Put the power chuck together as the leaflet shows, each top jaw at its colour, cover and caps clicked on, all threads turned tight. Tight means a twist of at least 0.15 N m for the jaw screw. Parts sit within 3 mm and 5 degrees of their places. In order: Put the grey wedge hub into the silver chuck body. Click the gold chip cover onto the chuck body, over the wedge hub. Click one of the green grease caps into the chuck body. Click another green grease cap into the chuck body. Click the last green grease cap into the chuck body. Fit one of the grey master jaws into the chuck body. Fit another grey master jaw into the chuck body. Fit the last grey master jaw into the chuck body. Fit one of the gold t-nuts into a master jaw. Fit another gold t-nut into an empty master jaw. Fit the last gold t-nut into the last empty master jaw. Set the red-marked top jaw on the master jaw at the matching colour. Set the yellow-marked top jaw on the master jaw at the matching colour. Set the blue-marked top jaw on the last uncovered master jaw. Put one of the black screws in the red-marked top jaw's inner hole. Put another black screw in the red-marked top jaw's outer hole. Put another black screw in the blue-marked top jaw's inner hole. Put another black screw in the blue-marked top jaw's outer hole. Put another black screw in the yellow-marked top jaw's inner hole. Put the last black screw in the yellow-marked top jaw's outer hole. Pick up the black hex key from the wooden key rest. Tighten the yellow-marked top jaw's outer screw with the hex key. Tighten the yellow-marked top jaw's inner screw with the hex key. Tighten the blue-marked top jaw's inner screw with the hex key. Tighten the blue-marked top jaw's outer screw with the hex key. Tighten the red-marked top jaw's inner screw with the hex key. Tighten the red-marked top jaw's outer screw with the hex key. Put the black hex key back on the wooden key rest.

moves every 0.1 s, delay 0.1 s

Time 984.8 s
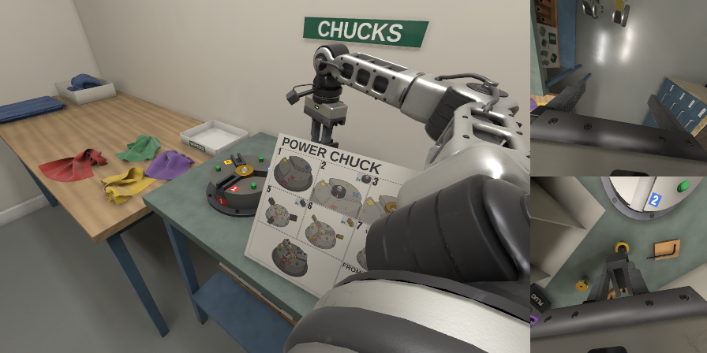C535 R537581396500600500458501591032e575534336 L410516238500600500440500420110e418480169 E447536

B538500500
B531500500
B523500499
B514500500
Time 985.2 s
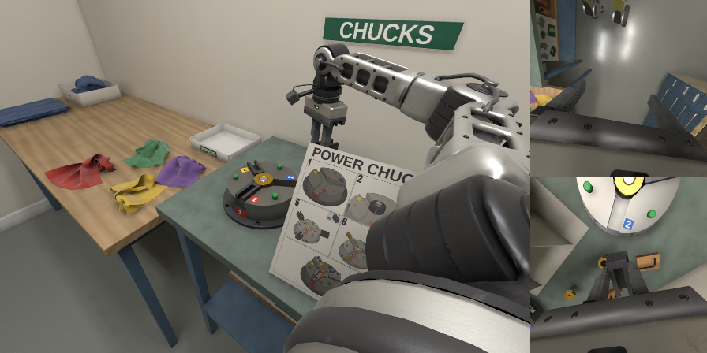C535 R537581396500600500458501591032e575534336 L410516238500600500440500420110e418480169 E447536

hold
hold
hold
hold
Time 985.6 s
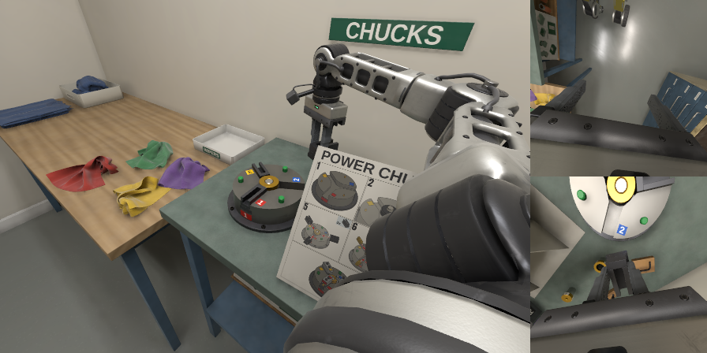C535 R537581396500600500458501591032e575534336 L410516238500600500440500420110e417480169 E447536

hold
hold
hold
R499503496500506500500
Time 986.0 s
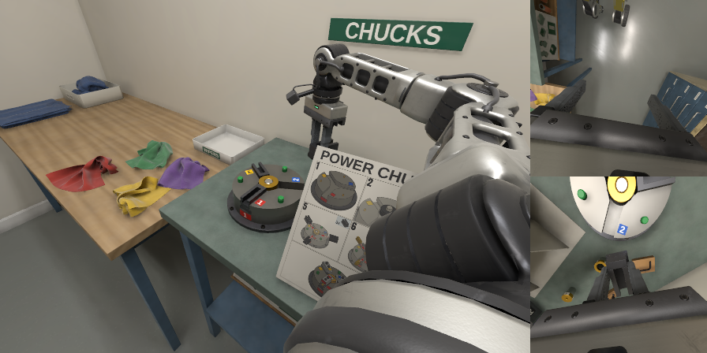C535 R537581396500600500458501591032e575534336 L410516238500600500440500420110e418480169 E447536

R498509492500513500500
R498516486500521499500
R497521482501528499500
R497522481501530499500
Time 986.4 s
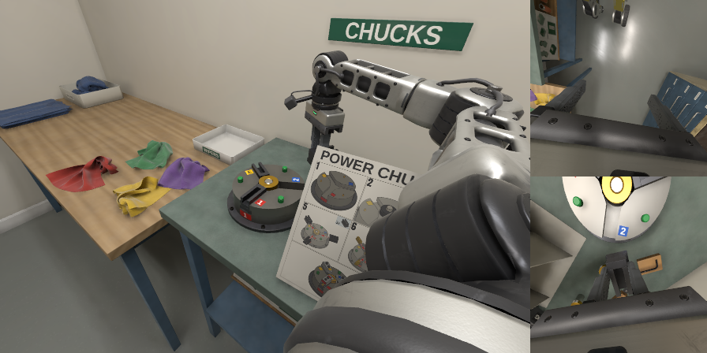C535 R536585393500600499474501597032e577536334 L410516238500600500440500420110e417480169 E447536

R497520483500527500500
R498518490500517500500
R499516496500507500500
R500509499
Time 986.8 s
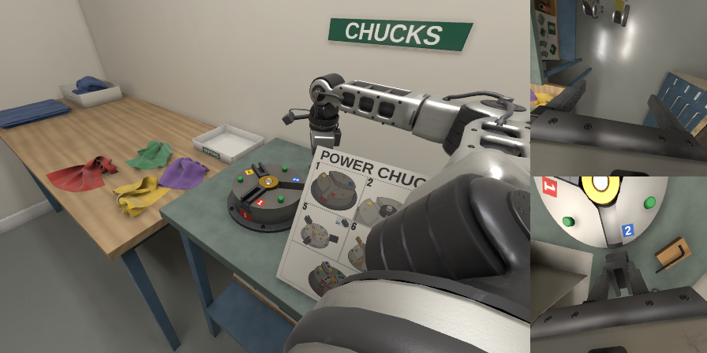C535 R535595386501600500511500599032e581538331 L410516238500600500440500420110e417480169 E447536

hold
hold
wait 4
R500500500
R499503500
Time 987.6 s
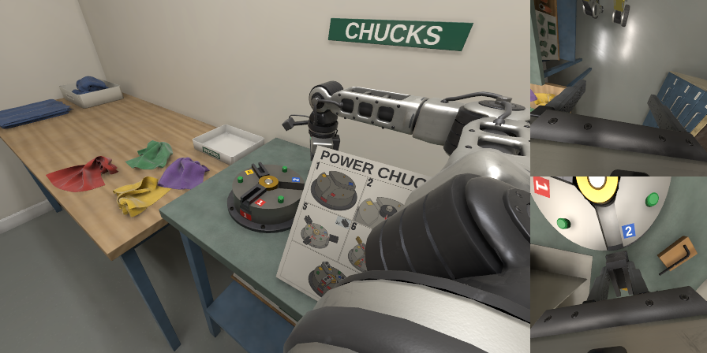C535 R535598386500600500512500599032e581538331 L410516238500600500440500420110e417480169 E447536

R499505499
R499504499
R499504499500500499500
R499504500
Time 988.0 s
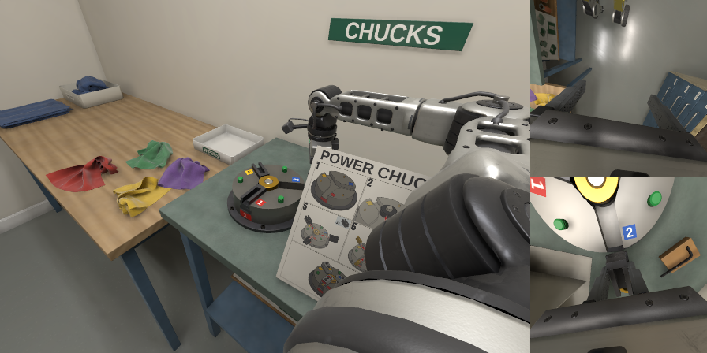C535 R535601386501600500512500599032e580538331 L410516238500600500440500420110e417480169 E447536

R500504500
R500503500
R499504500
R499504499
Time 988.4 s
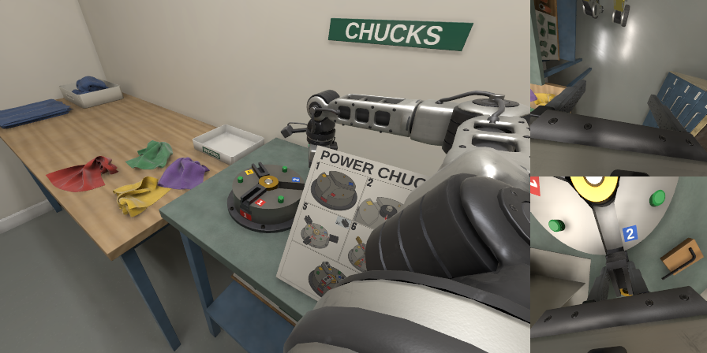C535 R534603386501600500512500599032e580538332 L410516238500600500440500420110e417480169 E447536

R499504499
R499503500
R498501500
R497500500
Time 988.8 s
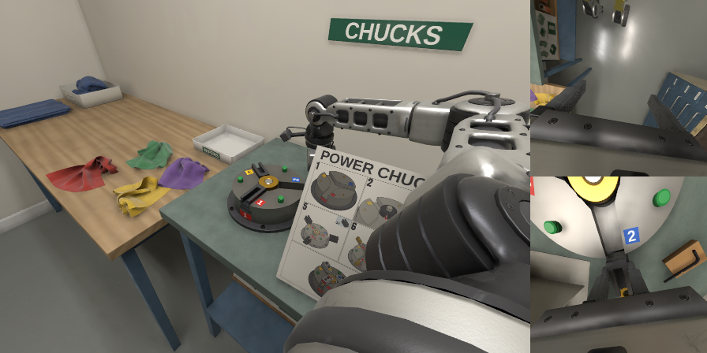C535 R534606386501600500512500599032e579538332 L410516238500600500440500420110e417480169 E447536

R496499500
R496499500
R496498500
hold
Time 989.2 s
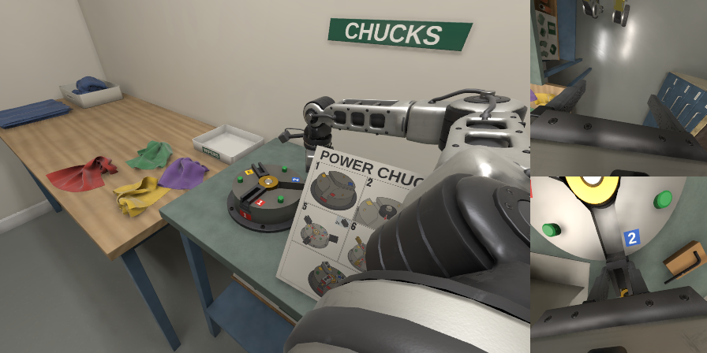C535 R533607386502600500513500599032e578537333 L410516238500600500440500420110e417480169 E447536

hold
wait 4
R501497499
hold
hold
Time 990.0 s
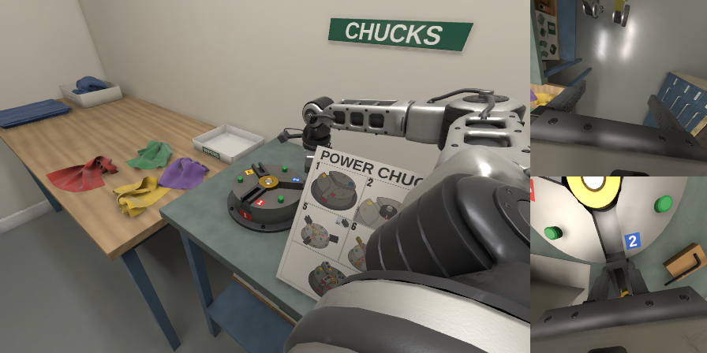C535 R533607386501600500512500599032e578537333 L410516238500600500440500420110e417480169 E447536

hold
R494496500
R488496501
R484496502
R483496502
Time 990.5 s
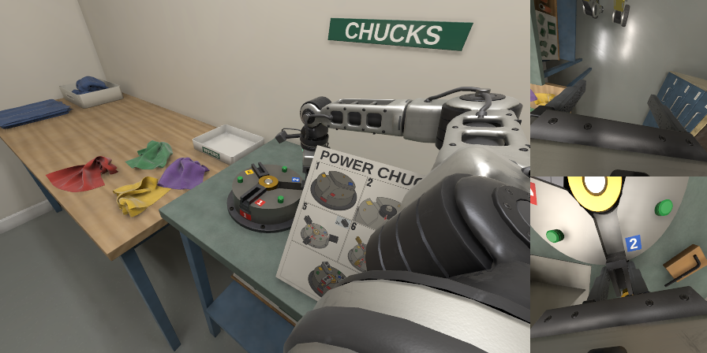C535 R530607386501600500512500599032e577536334 L410515238500600500440500420110e417480169 E447536

R483495502
R483495501
R482495501
R483494502
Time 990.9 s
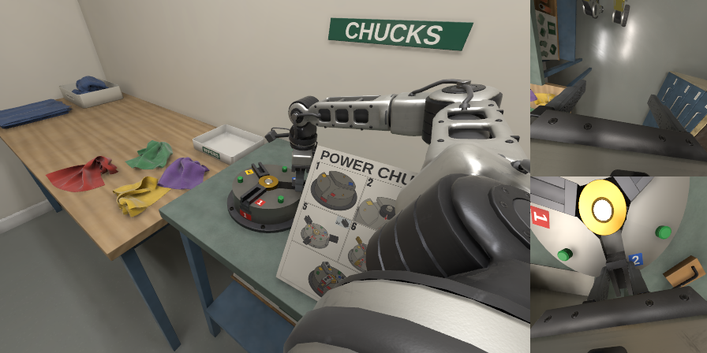C535 R524607387501600500512500599032e572534337 L410515238500600500440500420110e417480169 E447536

R483494502
R486495501
R489495500
R493495500
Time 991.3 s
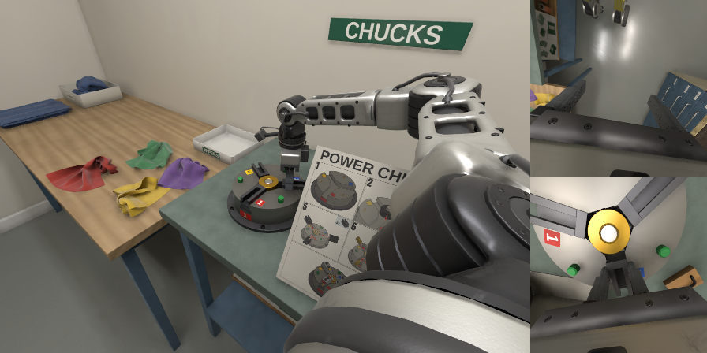C535 R517607388501600500512500599032e566533341 L410516238500600500440500420110e417480169 E447536

R496495500
hold
hold
R498495500
R497495500
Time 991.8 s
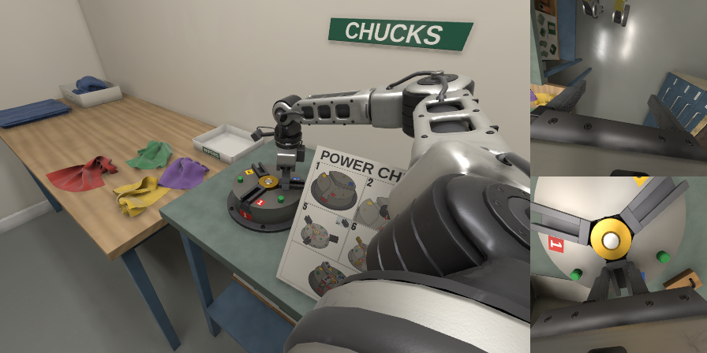C535 R515607388502600500512500599032e565532341 L410516238500600500440500420110e417480169 E447536

hold
hold
R498499499500500501510
R498499499500500501507
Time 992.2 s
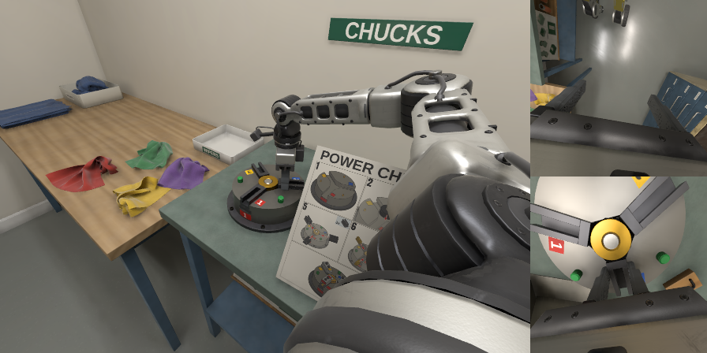C535 R515607388502600499512500599032e565532341 L410516238500600500440500420110e417480169 E447536

hold
hold
hold
hold
